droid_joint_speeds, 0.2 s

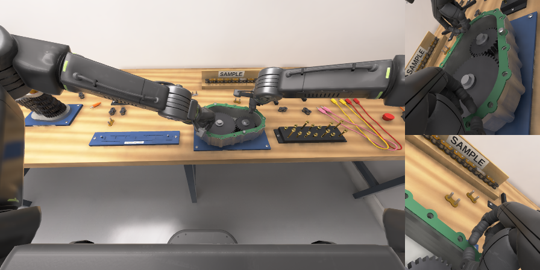R joints 112 42 -122 110 60 -65 93, 559 -187 943, 0 0 -100, 97 -26 0, 0, tips 16 30 91, 17 48 92, 5 37 56, -8 35 49, -18 34 45. L joints 113 26 -120 119 61 -41 66, 456 -11 940, 0 1 -100, -73 68 1, 2, tips 14 -26 91, 16 -44 92, 5 -37 59, -8 -34 52, -18 -33 47. Torso joints 688. Base. Head 0 53. Camera 129 -1 1350, 60 0 -80, 0 -100 0

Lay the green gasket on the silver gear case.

[-0.01, 0.01, 0.00, 0.01, -0.01, 0.00, 0.01, 1.00, 0.003, 0.011, -0.004, 0.001, -0.009, -0.004, 0.000, 0.005, -0.009, 0.000, 0.000, 0.000, -0.002, 0.000, -0.006, -0.01, 0.01, -0.01, 0.00, -0.01, 0.01, -0.01, 1.00, 0.000, 0.000, 0.000, 0.000, 0.000, 0.000, 0.000, 0.000, 0.000, 0.000, 0.000, 0.000, 0.000, 0.000, 0.000, 0.000, 0.000, 0.000, 0.00, 0.00, 0.00]
